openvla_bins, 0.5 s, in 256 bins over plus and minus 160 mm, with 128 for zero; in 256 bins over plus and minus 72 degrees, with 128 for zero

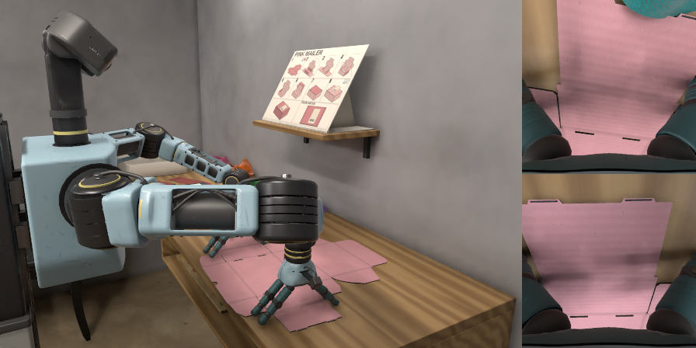R 81 317 948, -1 97 23, -91 9 -40, 112, tips 19 -94 113, 19 94 113, -19 95 113, -19 -92 114. L -77 236 1281, -2 97 22, 82 -11 55, 112, tips 19 92 115, 19 -95 113, -19 -95 113, -19 92 115. Base. Camera 528, 0 -97 -24

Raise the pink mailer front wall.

111 133 107 129 124 127 255 128 128 128 128 128 128 128 128 128 128 127 127 99 134 102 129 124 127 255 128 130 127 128 128 128 128 128 128 128 130 127 128 128 128
